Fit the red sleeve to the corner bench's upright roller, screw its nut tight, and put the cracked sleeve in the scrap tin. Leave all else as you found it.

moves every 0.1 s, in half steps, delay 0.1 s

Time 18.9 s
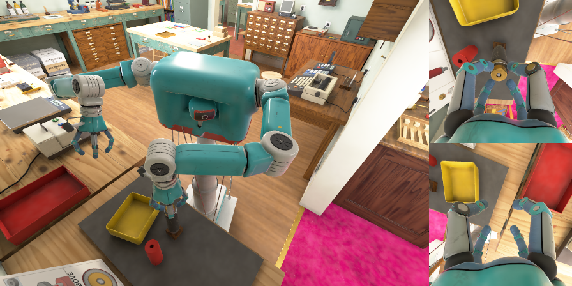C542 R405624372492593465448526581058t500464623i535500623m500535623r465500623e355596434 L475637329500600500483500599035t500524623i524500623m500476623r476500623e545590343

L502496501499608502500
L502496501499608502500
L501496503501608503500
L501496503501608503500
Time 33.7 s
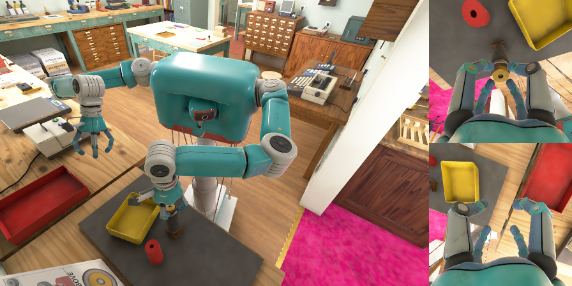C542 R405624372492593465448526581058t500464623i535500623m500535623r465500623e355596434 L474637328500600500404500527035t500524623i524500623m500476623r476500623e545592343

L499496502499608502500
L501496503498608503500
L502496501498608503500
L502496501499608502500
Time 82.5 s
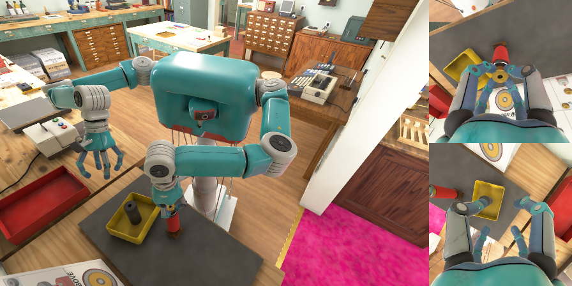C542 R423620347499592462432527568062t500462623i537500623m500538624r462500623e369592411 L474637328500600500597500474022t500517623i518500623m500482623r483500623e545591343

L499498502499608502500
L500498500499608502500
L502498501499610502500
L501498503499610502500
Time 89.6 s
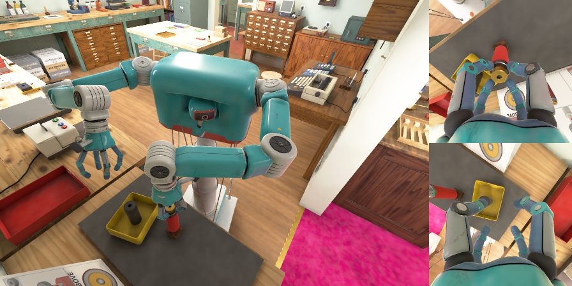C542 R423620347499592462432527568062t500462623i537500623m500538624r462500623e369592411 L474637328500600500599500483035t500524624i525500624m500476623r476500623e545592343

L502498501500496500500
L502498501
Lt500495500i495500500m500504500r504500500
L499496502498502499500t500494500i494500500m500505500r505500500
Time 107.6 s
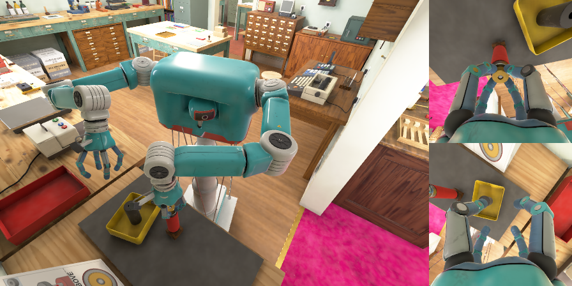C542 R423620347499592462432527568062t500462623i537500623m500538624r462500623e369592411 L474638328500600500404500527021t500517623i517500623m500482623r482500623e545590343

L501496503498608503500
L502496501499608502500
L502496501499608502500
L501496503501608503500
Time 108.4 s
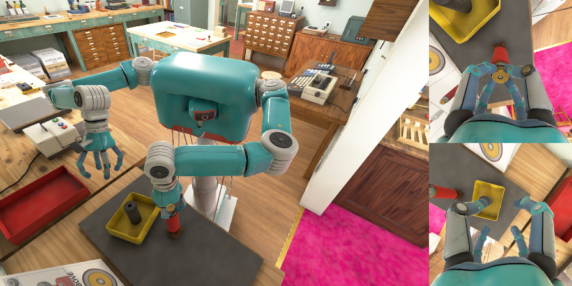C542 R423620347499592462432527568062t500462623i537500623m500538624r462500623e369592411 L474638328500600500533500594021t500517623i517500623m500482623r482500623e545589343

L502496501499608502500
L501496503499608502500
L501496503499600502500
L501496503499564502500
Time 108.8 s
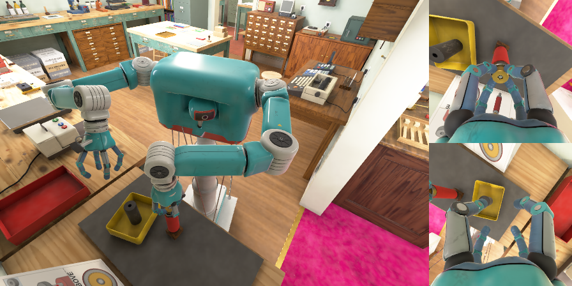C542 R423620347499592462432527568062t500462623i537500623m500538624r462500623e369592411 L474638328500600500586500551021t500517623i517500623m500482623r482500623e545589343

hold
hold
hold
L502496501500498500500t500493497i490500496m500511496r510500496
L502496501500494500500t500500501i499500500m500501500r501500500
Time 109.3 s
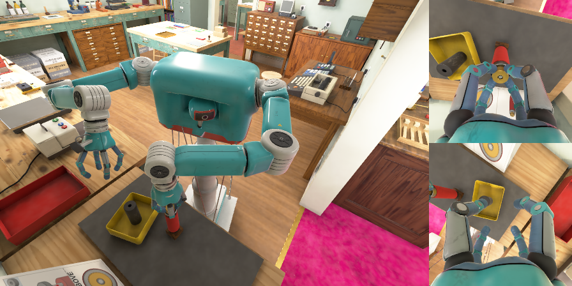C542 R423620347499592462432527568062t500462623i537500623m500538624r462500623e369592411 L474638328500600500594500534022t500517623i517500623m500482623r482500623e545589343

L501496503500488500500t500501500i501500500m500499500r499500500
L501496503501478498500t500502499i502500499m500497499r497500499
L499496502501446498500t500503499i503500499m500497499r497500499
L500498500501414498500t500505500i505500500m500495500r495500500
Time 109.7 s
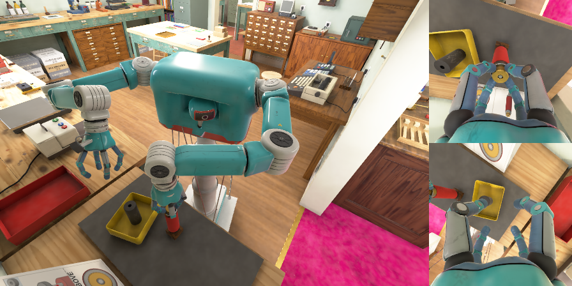C542 R423620347499592462432527568062t500462623i537500623m500538624r462500623e369592411 L474638328500600500590500543026t500519624i520500623m500480624r480500623e545588343

L501498503501400498500t500504500i504500500m500496500r496500501
L501498503501398498500e500506500
L501496503501398498500m500499500r499500500
L502498501501398498500
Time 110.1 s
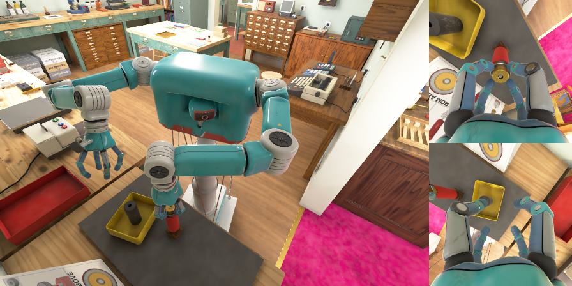C542 R423620347499592462432527568062t500462623i537500623m500538624r462500623e369592410 L474638328500600500533500594035t500524623i524500623m500476623r476500623e545589343

L502496501501398498500
L501498503501398498500
L501498503499398497500
L501496503499398497500e497508501
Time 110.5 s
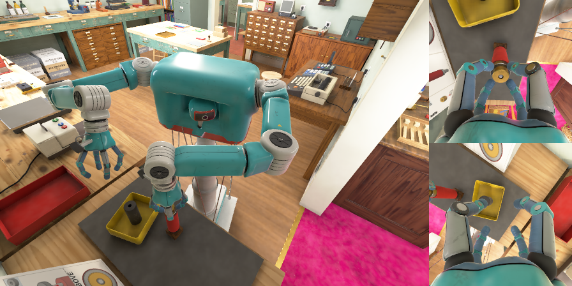C542 R423620347499592462432527568062t500462623i537500623m500538624r462500623e369592410 L474638328500600500467500594035t500524623i524500623m500476623r476500623e545589343

L501496503501398498500
L502498501501398498500
L500498500501398498500
L499496502501398498500
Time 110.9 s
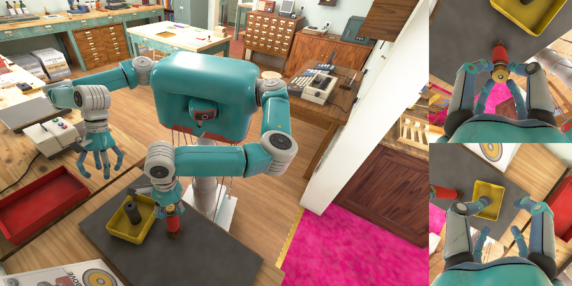C542 R423620347499592462432527568062t500462623i537500623m500538624r462500623e369592411 L474638328500600500410500544035t500524623i524500623m500476623r476500623e545590343

L501496503501398498500
L501498503499398497500
L501498503499398497500
L501496503501398498500
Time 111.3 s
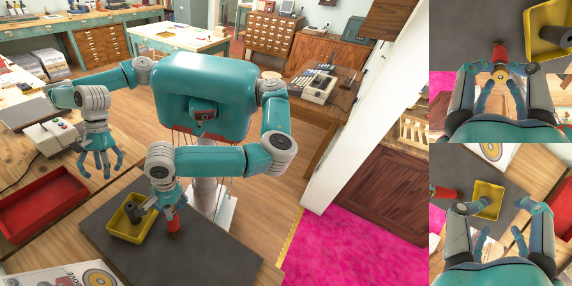C542 R423620347499592462432527568062t500462623i537500623m500538624r462500623e369592411 L474638328500600500408500461035t500524623i524500623m500476623r476500623e544590343

L502496501501398498500
L502498501501398498500
L499498502501398498500
L499496502501398498500
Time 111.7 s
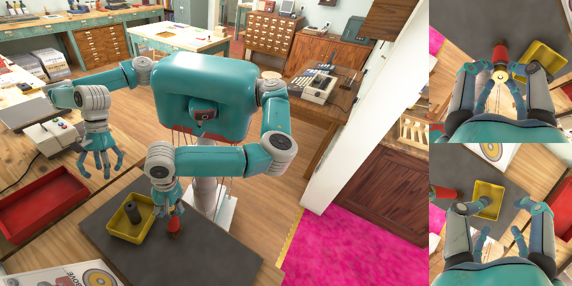C542 R423620347499592462432527568062t500462623i537500623m500538624r462500623e369592411 L474638328500600500461500408035t500524623i524500623m500476623r476500623e545590343

L501496503501398498500e497512501
L502498501501406498500
L501498503501440498500
hold
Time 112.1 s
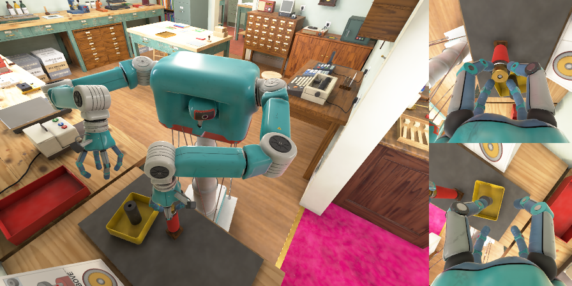C542 R423620347499592462432527568062t500462623i537500623m500538624r462500623e369592411 L474638328499600500531500405035t500524623i524500623m500476623r476500623e545592344

hold
hold
Lt500496500i496500500m500504500r504500500
Lt500495500i495500500m500505500
L501498503500502500500t500495500m500505500r504500500
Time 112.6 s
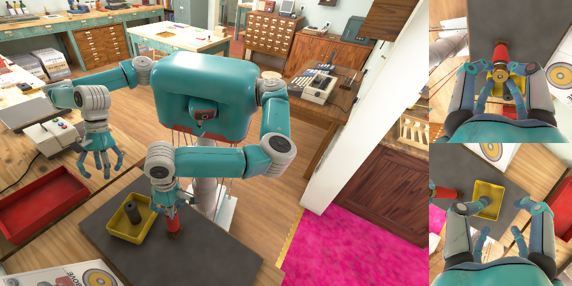C542 R423620347499592462432527568062t500462623i537500623m500538624r462500623e369592411 L474638328500600500535500406032t500522623i523500623m500477623r477500623e544592344

Lt500495500i495500500m500505500r505500500
L502498501500502500500t500495500i495500500m500505500
L502496501498504499500t500500499i500500499m500501500r505500500
L501496503498510499500t500492496i489500495m500512494r510500495
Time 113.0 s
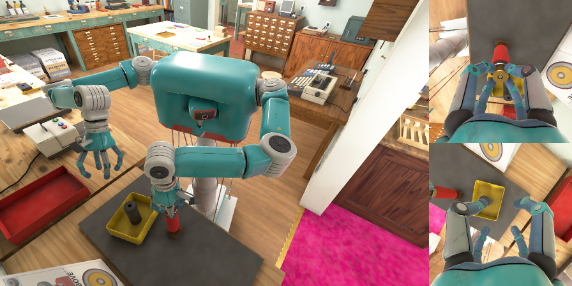C542 R423620347499592462432527568062t500462623i537500623m500538624r462500623e369592411 L474638328500600500533500406024t500518624i519500624m500481624r481500623e544592344

L499498502499524502500t500478487i470500481m500531480r529500481
L499498502499558502500t500468477i459500465m500541464r539500465
L502496501499590502500t500474483i465500474m500535474r533500475
L501496503499606502500
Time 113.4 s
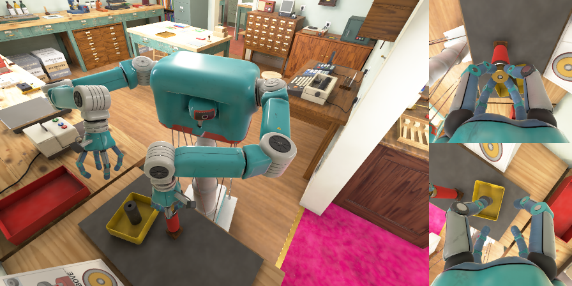C542 R423620347499592462432527568062t500462623i537500623m500538624r462500623e369592411 L474638328500600500502500400020t500517623i517500622m500483623r483500622e544591344

L501496503499610502500
L501494503501608503500
L502494501499608504500
L502496501498610503500
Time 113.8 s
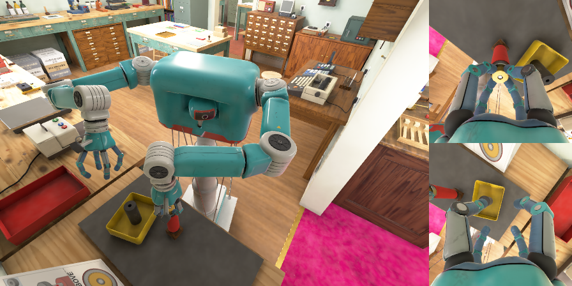C542 R423620347499592462432527568062t500462623i537500623m500538624r462500623e369592411 L474638328500600500436500423020t500517623i517500622m500483623r483500622e544591343

L501496503498610503500
L501496503499610502500
L502494501499610502500
L502494501499610502500
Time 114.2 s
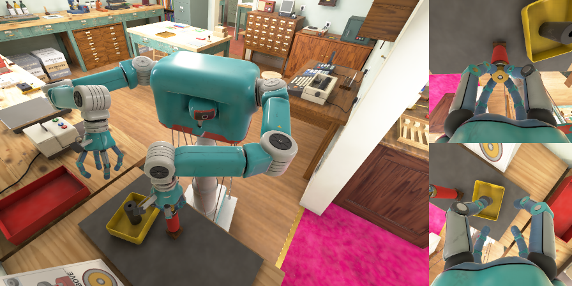C542 R423620347499592462432527568062t500462623i537500623m500538624r462500623e369592411 L474639328500600500400500506020t500517623i517500622m500483623r483500622e545590343

L502496501499608504500
L501496503501610503500
L501494503499610502500
L499494502499610502500t500472480i462500470m500538469r536500471
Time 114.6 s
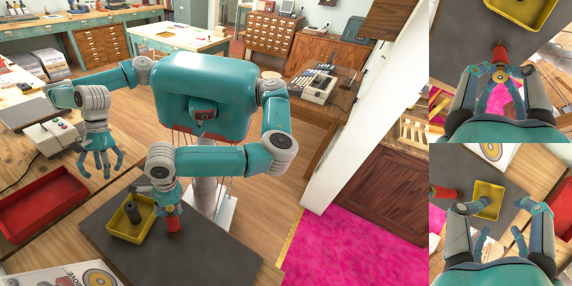C542 R423620347499592462432527568062t500462623i537500623m500538624r462500623e369592411 L474639328500600500436500577021t500517623i517500622m500483623r483500622e545589343

L500496500501610503500t500469476i460500464m500541463r539500465
L502494501501610503500t500467473i457500459m500543458r541500460
L502494501498610503500
L501494503498612503500
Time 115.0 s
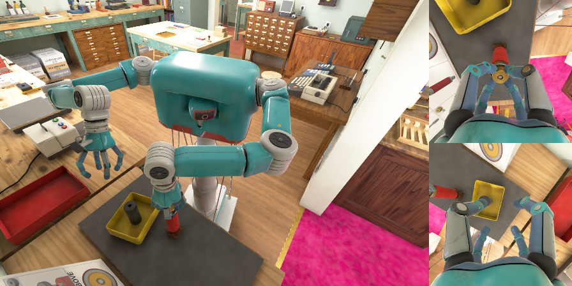C542 R423620347499592462432527568062t500462623i537500623m500538624r462500623e369592411 L474639328500600500513500599020t500516622i517500622m500483622r484500622e545589343

L501494503499604502500
L501494503499566502500
L501494503500526500500
L499494502
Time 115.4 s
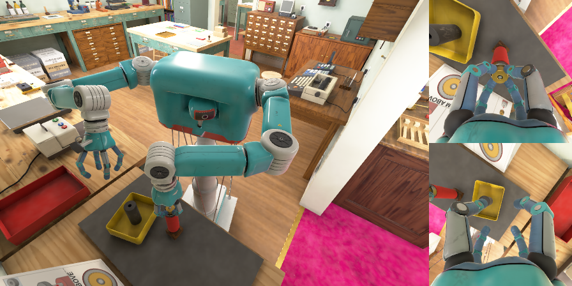C542 R423620347499592462432527568062t500462623i537500623m500538624r462500623e369592411 L475639328500600500565500576020t500515622i519500623m500482623r485500621e545589343

Lt500469475i456500457r539500463
L499494502500510500500
L499494502499544502500
L499494502499576502500
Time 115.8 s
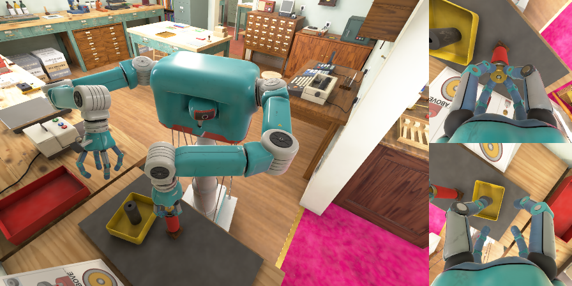C542 R423620347499592462432527568062t500462623i537500623m500538624r462500623e369592411 L475639328500600500570500571020t500515621i519500623m500482623r486500621e545589343

L498494503499560502500
Li454500454m501544457r537500465
L499496504m501544457r538500464
Lt501469476m501544457
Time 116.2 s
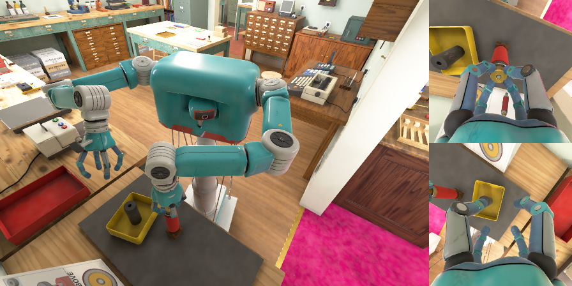C542 R423620347499592462432527568062t500462623i537500623m500538624r462500623e369592411 L474639328499600500589501546020t500515622i519500623m500482623r486500621e545589343

Lt500475483i461500469m502537471r532500475
Lt500491496i484500493m501515493r513500494
Lt500501500i501500500m500499500r500500501
Lt500502500i502500500m500498500r499500500
L499496502t500502499i503500500m500497500r498500499
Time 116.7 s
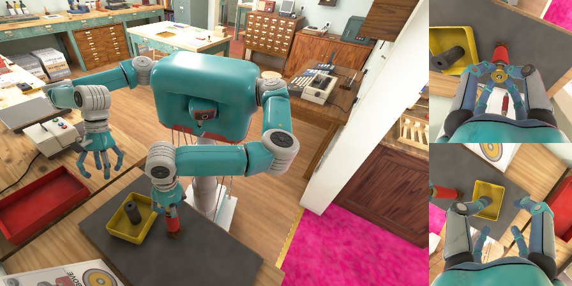C542 R423620347499592462432527568062t500462623i537500623m500538624r462500623e369592411 L474638328499600500589501546023t500517622i520500624m500481623r484500622e545588343

Lt500503499i503500500m500497500r498500499
L501494503500500500500t500513500i511500500m500489500r486500500
L502478501t500516501i512500500m500487500r481500500
L503458502t500512501r486500501
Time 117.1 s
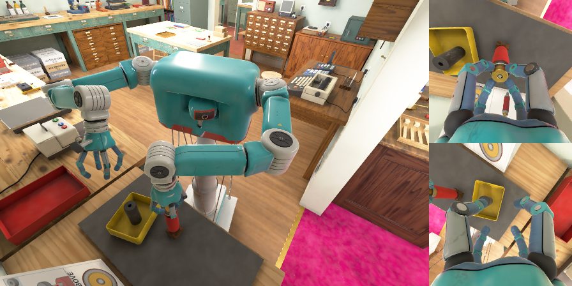C542 R423620347499592462432527568062t500462623i537500623m500538624r462500623e369592411 L474638328499600500589500545039t500526622i527500624m500474623r476500622e545587343

L505444503r493500501
L509440504497496501500m500498500r499500501
L524448507492486504500
L538462511489476509500
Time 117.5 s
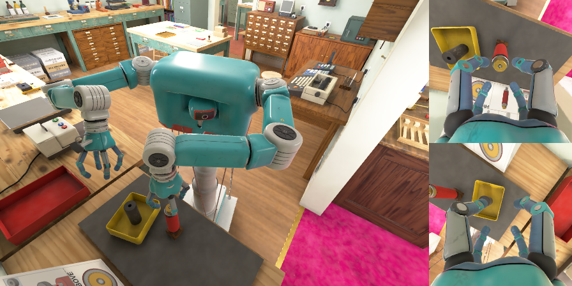C542 R423620347499592462432527568062t500462623i537500623m500538624r462500623e369592411 L476626328499600498588502547055t500534623i534500624m500466623r465500623e548581343

L544474513488472511500
L544484513488472511500e563506496
L543488512488474511500e563506499
L544490513489474512500
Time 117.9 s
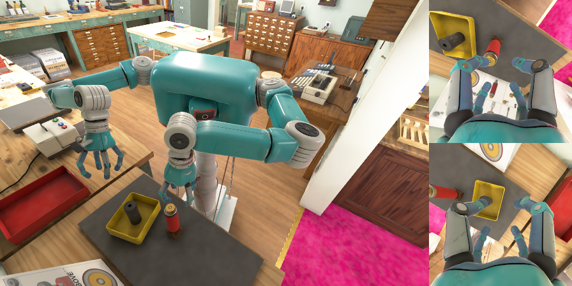C542 R423620347499592462432527568062t500462623i537500623m500538624r462500623e369592411 L485622331491599488576515563055t500535623i534500624m500466623r466500623e562581342

L544488513488472514500
L544486513490472515500
L544484513490474515500
L543486512491476513500
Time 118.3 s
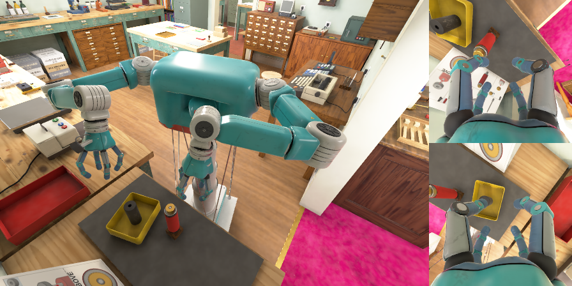C542 R423620347499592462432527568062t500462623i537500623m500538624r462500623e369592411 L494620333484596477559528575055t500535623i534500624m500466623r466500623e575580344

L536486512494480513500
L527488510496484509500
L514492507497490505500
hold
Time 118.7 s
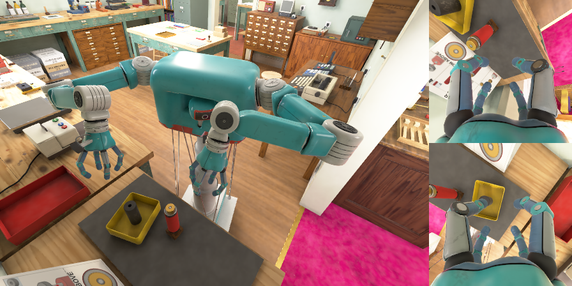C542 R423620347499592462432527568062t500462623i537500623m500538624r462500623e369592411 L501618335480593470546536581055t500535623i534500624m500466623r466500623e583580346

hold
hold
L502496501
L503496499
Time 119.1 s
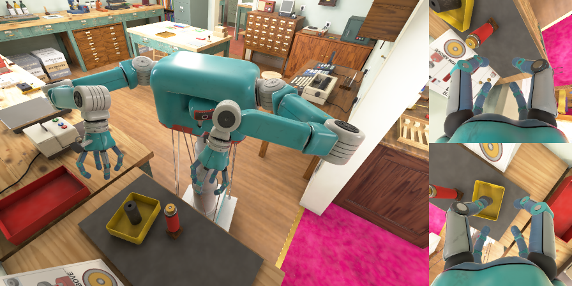C542 R423620347499592462432527568062t500462623i537500623m500538624r462500623e369592411 L501618335480593469545537581055t500535623i534500624m500466623r466500623e583580346

hold
hold
hold
hold
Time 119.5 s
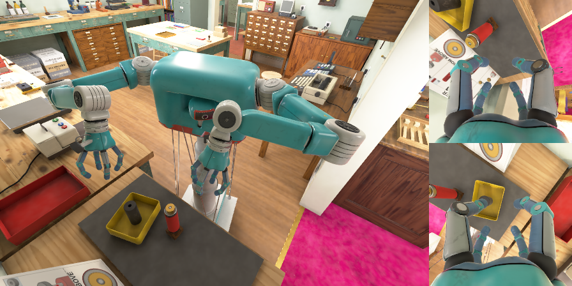C542 R423620347499592462432527568062t500462623i537500623m500538624r462500623e369592411 L501618335480593470545537581055t500535623i534500624m500466623r466500623e583580346

hold
hold
hold
hold
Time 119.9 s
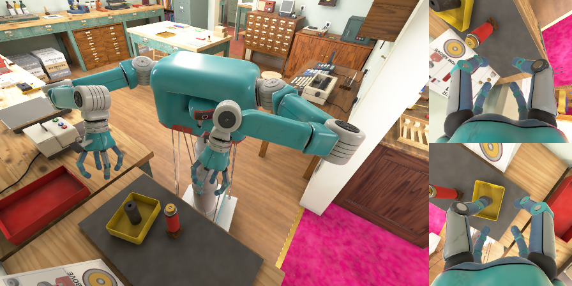C542 R423620347499592462432527568062t500462623i537500623m500538624r462500623e369592411 L501618335480593470545537581055t500535623i534500624m500466623r466500623e583580346

hold
hold
hold
hold
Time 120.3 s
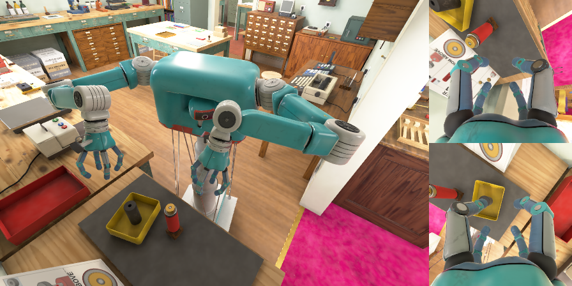C542 R423620347499592462432527568062t500462623i537500623m500538624r462500623e369592411 L501618335480593470545537581055t500535623i534500624m500466623r466500623e583580346

done
